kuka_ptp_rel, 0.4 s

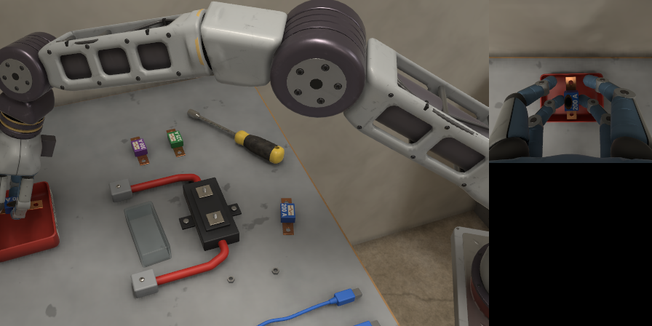R joints -3 54 50 15 55 53, 1138 103 69, 34 23 -91, 56 -83 0, 40, tips 18 -28 147, 18 28 147, -18 19 149, -18 -17 148. Torso joints 307. Base. Camera 643 572 715, 16 -69 -70, -97 -23 0

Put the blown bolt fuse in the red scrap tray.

PTP_REL {A1 0.02, A2 1.36, A3 2.68, A4 0.71, A5 -3.95, A6 -1.07}
GRIP(40.2)
